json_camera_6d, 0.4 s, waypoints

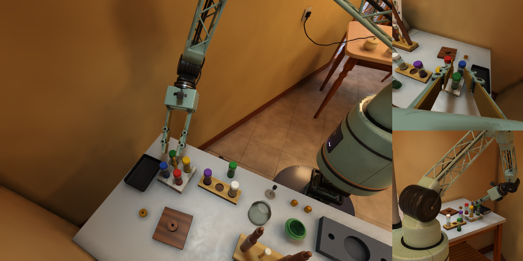R -95 73 768, -19 98 -5, -97 -18 18, 43. Camera 771, -2 -64 -76
{"arm": {"position": [-0.095, 0.073, 0.768], "rotation": [-0.164, -0.087, -0.983, -0.967, -0.181, 0.178], "gripper": 0.043}}

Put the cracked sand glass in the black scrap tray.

{"arm": {"position": [-0.094, 0.096, 0.797], "rotation": [-0.169, -0.090, -0.981, -0.965, -0.188, 0.184], "gripper": 0.043}}
